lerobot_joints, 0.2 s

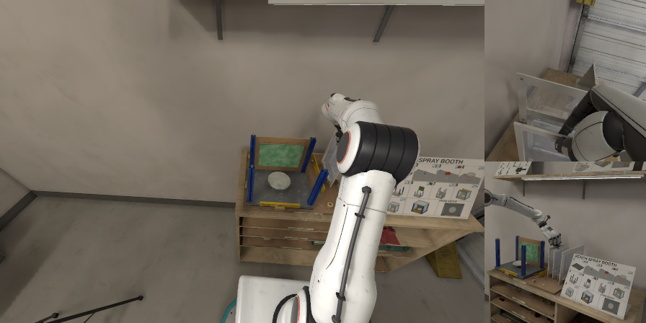R joints 13 33 77 -59 61 96, 773 -276 265, 37 -1 -93, -10 -99 -3, 0, tips 21 57 176, 23 77 178, 9 63 89, -15 60 80, -31 60 72. Torso joints 551. Base. Camera 25 162 821, 72 6 -70, 8 -100 0
{"j1.pos": 12.8, "j2.pos": 33.5, "j3.pos": 77.4, "j4.pos": -59.4, "j5.pos": 61.3, "j6.pos": 96.3, "grip.pos": 0, "thumb_x.pos": 21.3, "thumb_y.pos": 57.3, "thumb_z.pos": 176.2, "index_x.pos": 23.2, "index_y.pos": 76.9, "index_z.pos": 177.8, "middle_x.pos": 9.2, "middle_y.pos": 63.3, "middle_z.pos": 89.1, "ring_x.pos": -14.6, "ring_y.pos": 60.1, "ring_z.pos": 79.8, "little_x.pos": -31.1, "little_y.pos": 59.7, "little_z.pos": 72.0, "t1.pos": 550.6, "forward.pos": 0.0, "left.pos": 0.0, "turn_left.pos": 0.0}

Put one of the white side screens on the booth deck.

{"j1.pos": 12.5, "j2.pos": 32.1, "j3.pos": 75.9, "j4.pos": -59.5, "j5.pos": 64.1, "j6.pos": 93.5, "grip.pos": 0, "thumb_x.pos": 26.2, "thumb_y.pos": 92.2, "thumb_z.pos": 160.6, "index_x.pos": 30.0, "index_y.pos": 42.4, "index_z.pos": 161.0, "middle_x.pos": 9.2, "middle_y.pos": 63.2, "middle_z.pos": 88.8, "ring_x.pos": -14.8, "ring_y.pos": 60.5, "ring_z.pos": 79.6, "little_x.pos": -30.4, "little_y.pos": 59.6, "little_z.pos": 71.8, "t1.pos": 550.7, "forward.pos": 0.0, "left.pos": 0.0, "turn_left.pos": 0.0}
